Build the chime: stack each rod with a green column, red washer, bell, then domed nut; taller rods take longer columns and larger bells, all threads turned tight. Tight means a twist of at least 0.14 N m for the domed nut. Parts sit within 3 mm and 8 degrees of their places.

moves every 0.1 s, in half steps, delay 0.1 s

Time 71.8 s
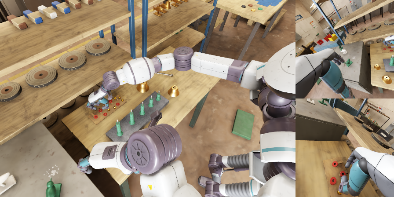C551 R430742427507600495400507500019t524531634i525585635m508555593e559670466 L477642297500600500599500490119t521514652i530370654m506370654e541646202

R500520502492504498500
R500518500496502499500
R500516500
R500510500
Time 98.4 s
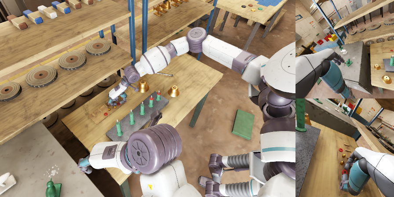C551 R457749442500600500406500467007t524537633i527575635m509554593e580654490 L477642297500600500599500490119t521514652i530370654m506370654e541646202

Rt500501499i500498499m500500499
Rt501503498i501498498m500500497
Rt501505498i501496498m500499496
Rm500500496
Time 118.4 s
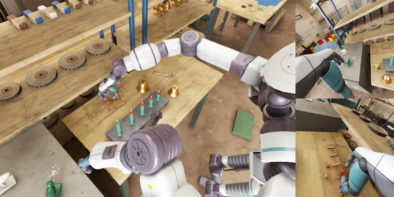C551 R444741448516598487401516497019t524530633i525586635m509554593e568654479 L477642297500600500599500490119t521514652i530370654m506370654e541646202

R502512498500502508500
R504512499502502511500
R504516499500500510500
R502516498500500508500
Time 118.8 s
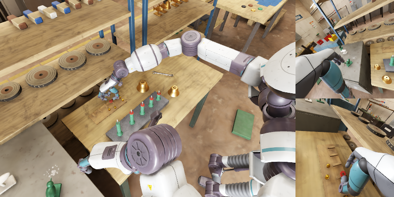C551 R444743447511599488401511498019t524530633i525586635m509554593e570654481 L477642297500600500599500490119t521514652i530370654m506370654e541646202

R500518498
R500516498
R500510500
hold
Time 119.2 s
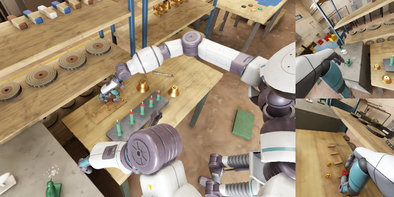C551 R444747447507599488400507498019t524530633i525586635m509554593e571656482 L477642297500600500599500490119t521514652i530370654m506370654e541646202

hold
hold
Rt500502500i500498500
Rt500505500i500495500
hold
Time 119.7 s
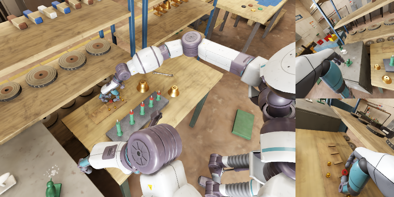C551 R444747447507599488400507498018t524531634i525585635m509554593e571656482 L477642297500600500599500490119t521514652i530370654m506370654e541646202

Ri501495500
Rt500502500i501495500
Ri501495500
Rt500502500i500495500
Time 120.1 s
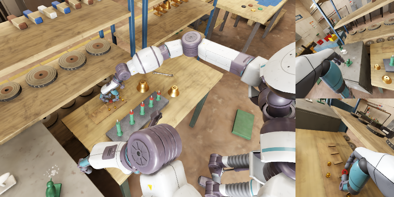C551 R444747447507599488400507498010t524536634i526578635m509554593e571656482 L477642297500600500599500490119t521514652i530370654m506370654e541646202

Rt500503499i500495500
Rt500499500i499500500
Rt500501499i500499499m500500499
Rt500502499i500498498m500500496
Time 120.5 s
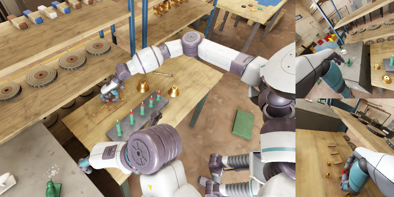C551 R444747447507599488400507498008t524536633i526575636m509554593e571656482 L477642297500600500599500490119t521514652i530370654m506370654e541646202

hold
Rt500503499i500496499m500500496
Rm500500496
Rt500503499m500500496
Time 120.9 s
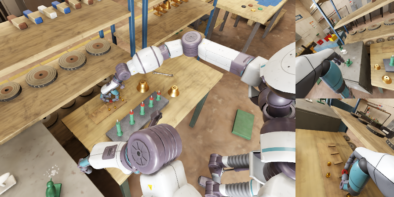C551 R444747447507599488400507498006t524537633i527574635m509554588e571656482 L477642297500600500599500490119t521514652i530370654m506370654e541646202

R500494500t501505499i501496499m500500496
R500484500m500500497
R498466498t501506498i501495499m500500497
R501450496t501507497m500500497e503468505
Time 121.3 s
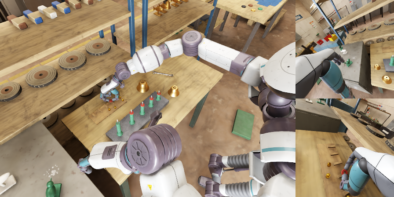C551 R444745447507599488400507498006t524537634i527573635m509554583e572655482 L477642297500600500599500490119t521514652i530370654m506370654e541646202

R502426492e505452507
R505406487502500498500m500501497
R509400477506500499500
R512398466508500500500
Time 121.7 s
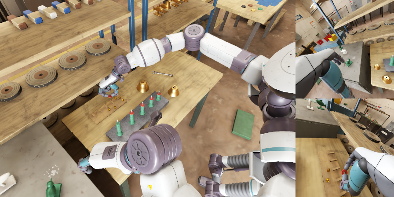C551 R445728445507599489400507498006t524537634i527573635m509555580e573646484 L477642297500600500599500490119t521514652i530370654m506370654e541646202

R518408447511500498500
R522418431513498499500
R527436416517498498500
R530454410517500498500e480436469
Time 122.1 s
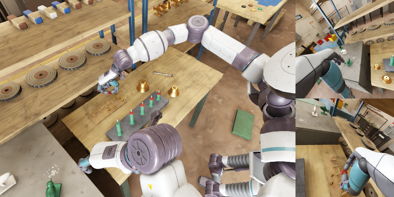C551 R449710433507600497400507498006t524538634i527573635m509555579e573633483 L478642297500600500599500490119t521514652i530370654m506370654e541646202

R528474414517500498500
R525486426515500497500
R520498437511500498500
R514496446510500500500
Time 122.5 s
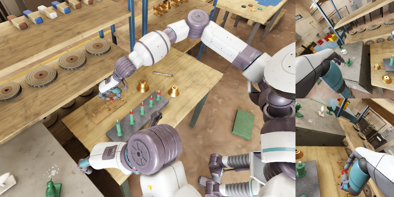C551 R454704416508599509400509499006t524538634i527573635m509555579e569623477 L478642297500600500599500490119t521514652i530370654m506370654e541646202

R519500435513498499500
R527500418515498497500
R532500403519498498500
R533498401519500498500e457464427
